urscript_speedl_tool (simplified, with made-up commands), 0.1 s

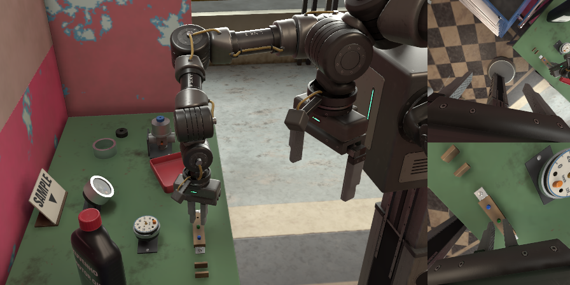R -50 817 907, -1 100 0, -96 0 28, 19. L 167 444 600, 0 100 0, -53 0 85, 110. Base. Camera 862, -1 54 84, 100 1 0

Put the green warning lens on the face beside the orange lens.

right: speedl(in_tool([-0.003, 0.010, 0.060, 0.00, 0.00, 0.00]), a=5)
right: rq_move(212)
left: speedl(in_tool([0.000, 0.000, 0.000, 0.00, 0.00, 0.00]), a=5)
left: rq_move(0)
set_base([0.000, 0.000, 0.00])
